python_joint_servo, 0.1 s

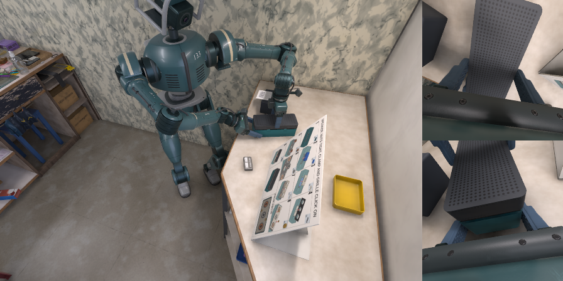R joints 82 -12 -121 97 1 -42 -80, 330 267 17, 35 80 -49, 91 -40 0, 80. L joints 46 74 -45 122 82 -97 -71, 361 335 82, 0 0 -100, 91 -41 0, 79. Torso joints 339. Base. Camera 987 -227 830, -63 23 -74, 40 91 -6
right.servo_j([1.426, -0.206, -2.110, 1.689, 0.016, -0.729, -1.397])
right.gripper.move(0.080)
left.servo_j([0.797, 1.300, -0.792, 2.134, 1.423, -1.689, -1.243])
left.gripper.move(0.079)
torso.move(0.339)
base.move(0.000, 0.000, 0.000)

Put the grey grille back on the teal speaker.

right.servo_j([1.427, -0.207, -2.110, 1.688, 0.018, -0.728, -1.398])
right.gripper.move(0.070)
left.servo_j([0.794, 1.300, -0.793, 2.134, 1.422, -1.687, -1.243])
left.gripper.move(0.071)
